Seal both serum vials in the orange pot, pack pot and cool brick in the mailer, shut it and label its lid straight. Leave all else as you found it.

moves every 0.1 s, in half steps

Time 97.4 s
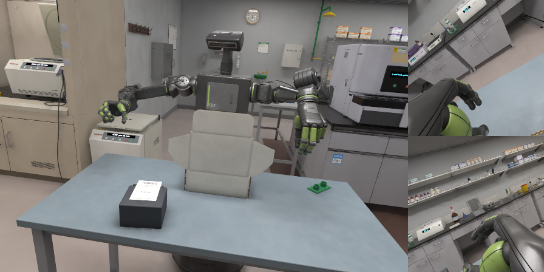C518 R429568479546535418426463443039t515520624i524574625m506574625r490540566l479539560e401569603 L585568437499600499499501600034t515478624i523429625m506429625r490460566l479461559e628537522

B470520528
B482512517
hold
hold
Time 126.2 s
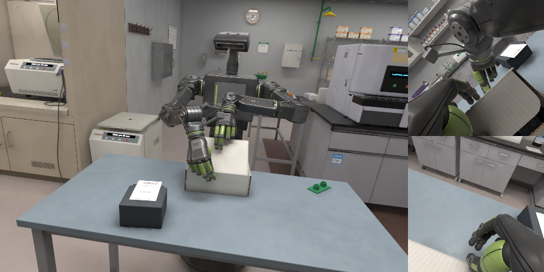C518 R514605451541591507490513401011t515536623i523561625m506561625r490540566l479539560e467575540 L522590482500593464522536591063t515494625i524416625m506415625r490460564l478461559e605557521

Rt499497501 L502534504487500500500t500497500r500500502
Rt499495501 L503534510483500502500t500495500
Rt499494502 L502526512t500494500
L503514510502500499500t500493500
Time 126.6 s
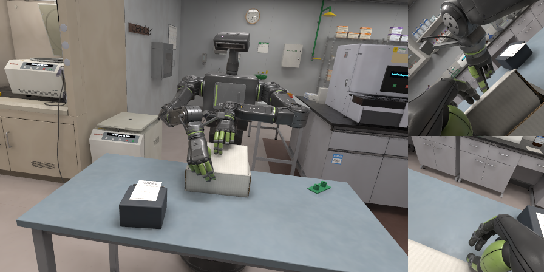C518 R514605450541591507490513401011t515535624i523561625m506561625r490540566l479539560e467575540 L523595483499590456522543588064t515495625i524416625m506415625r490460566l478461559e605562521

Rt500494502 L502504508512498498500t501493499r500500502
Rt500493501 L501500506517498498500t500497500i500502500m500501500r500500501
L499502507517500498500t500495500i500507500m500504499r500500498l501500499
Rt500493501 L500506509519500497500t500497500m500505499r500500497l501500498
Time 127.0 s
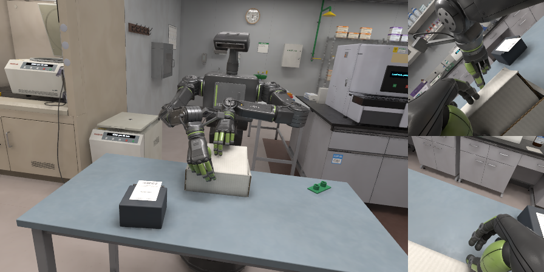C518 R514605451541591508490513401014t515532624i523561625m506561625r490540566l479539560e467575540 L523596485501595467522532592060t515491625i524416625m506416625r490460566l479461559e605561521

Rt500494501 L499510507522500495500r500500497l500500497
L498510505522500495500i500503500r500500497
L500510504522500495500t500497500m500502500r500500497l500500498e492492498
L500510504522500495500t500495500i500506500m500504500r500500497l501499498
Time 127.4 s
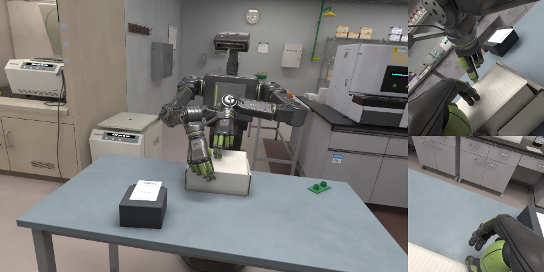C518 R514605451541591508490513401015t515531625i523561625m506561625r490540566l479539560e467575540 L523598486505598482522516596057t515489624i524417625m506419625r490460562l479460556e603560521

Rt500497501 L500510504520500496500t500497500i500505500r500499498
L499510503516500496500t500498500
R494488501t500493500i500504500m500504500 L499508503514500497500t500499500m500500501l500500501
R481470499 L499506503512500498500t499500500r500500501
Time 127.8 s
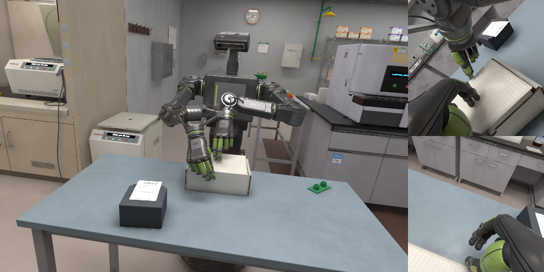C518 R513603450541591508490513401021t515528625i523563625m506563625r490540566l479539560e467575540 L523599486507600493522505597055t515489625i524417625m506421625r490459561l479460555e602559521

R465454498 L499508503512500496500i500504500r500500502l500501502
R453448500t500500499 L499508503510502497500i500505500l500501502
R446448504t500503500 L501506502510502497500t500502500i500498500m500495500r500500502
R439450509t500504500 L501506502511500499500r499500502l500500502
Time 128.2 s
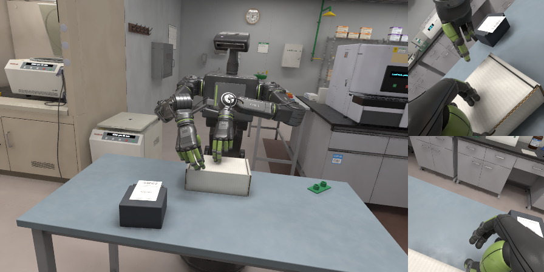C518 R503593451541591507490512401024t515526625i523565625m506565625r490540566l479539560e462570540 L523601486509600500522498597057t515490624i523417625m506418626r490459563l479461557e600560521

R442458510 L501506502510500497500t500501500i500497500
R456470510 L501506502510500497500r500500502l500500502
R476480506 L500506500508500498500
R492490502
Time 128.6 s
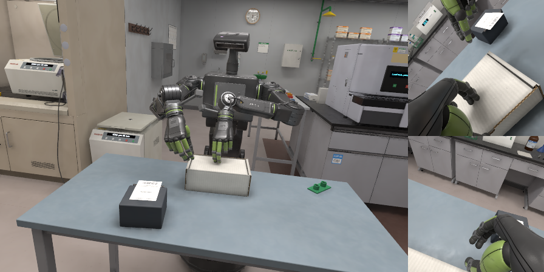C518 R494587452541591507490512401022t515528625i523565625m506565625r490540566l479539560e456568541 L523601486510599505522493597059t515491624i523417625m506416625r490459565l478461559e599559520

Li501497501
hold
L502508504i502496501
Li502496500
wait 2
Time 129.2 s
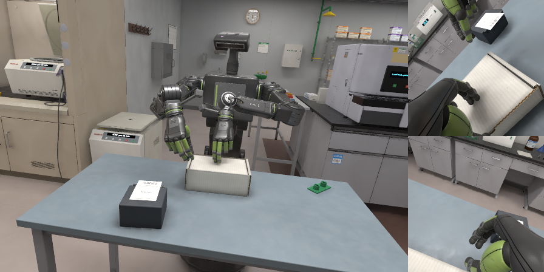C518 R494587452541591507490513401022t515528625i523565625m506565625r490540566l479539560e456568541 L523601486509599504522494597059t515491624i524417625m506416625r490459565l478461559e599559520

R503500501
Li501496500
hold
Li501495500
R498498501498500501500 L499504503
R490502498491500505500 L500484504
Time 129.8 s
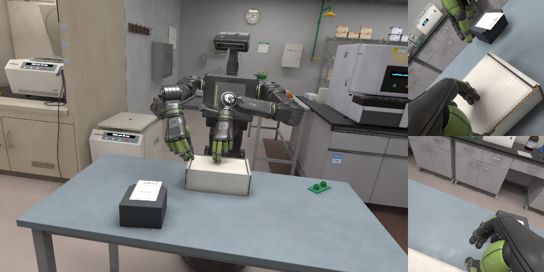C518 R495587452541591507490512401022t515528625i523565625m506565625r490540566l479539560e456568541 L523601486509599504522494597059t515491624i524416625m506416625r490459565l478461559e599559520

R479508495484500508500 L503460505t500494500i501504501m500506500
R468512492477500512500 L514450501501502506500t500488500i500512500m500512500
R466516491472502515500 L531456495500504513500t500488500m500512500e543486504
R465516489468502517500 L553472481501508522500t500489500i499513500m500512500e580502514
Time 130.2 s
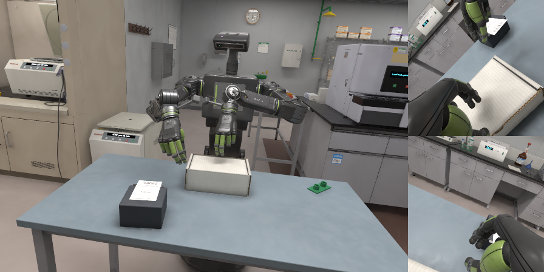C518 R488591449533594492489496401022t515528625i523565625m506565625r490540566l479539560e451573545 L525593486505600506524493597041t515481625i524424625m506427626r490459565l478461559e604556520

R465516489468500517500 L572484469499512532500t500492500i499505500m500505500
R465520489471500518500 L582494466499512537500t500497500i500506500m500504500
R464518487471502518500 L582492466500510538500
R464520487470502516500 L579492465499510537500t501496499i500505499m500504499
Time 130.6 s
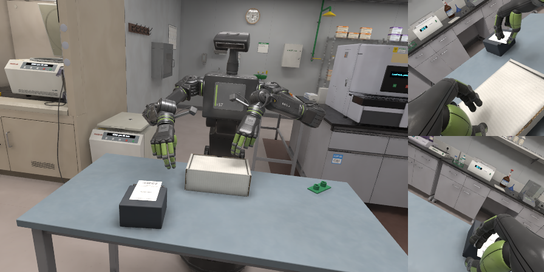C518 R479595446519594471491472404022t515528625i523565625m506565625r490540566l479539560e445579551 L541590478480598507533500595027t515475625i524432626m506433626r490459565l478461559e627562528

R462520488470500516500 L575492467498512535500t500499500i500501500m500501500
R460520489470500516500 L572494469500510534500t500495499i499502499m500502499
R460520489470502516500 L564494471500508530500t500501500i500500501m500499500
R468518490473502514500 L550496478499506523500t500501500e530508527
